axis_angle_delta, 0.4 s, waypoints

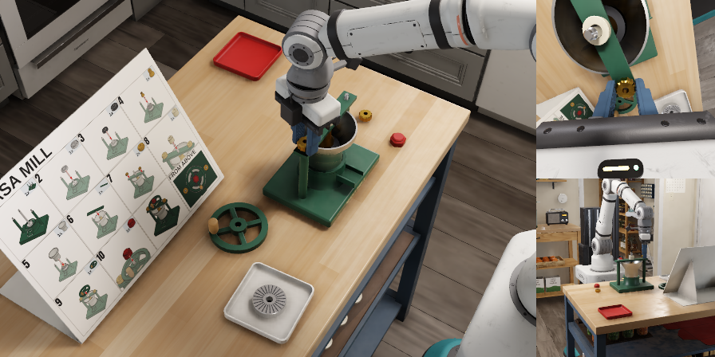R 538 60 173, 0 1 -100, -94 34 0, 26. Base. Camera 142 834 1116, 33 -55 -77, -86 -52 0

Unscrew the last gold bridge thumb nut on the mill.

position: 0.0 0.0 0.1; rotation: -0.01 -0.02 1.00 52.9; gripper: 1.4
base: 0.0 0.0 0.0
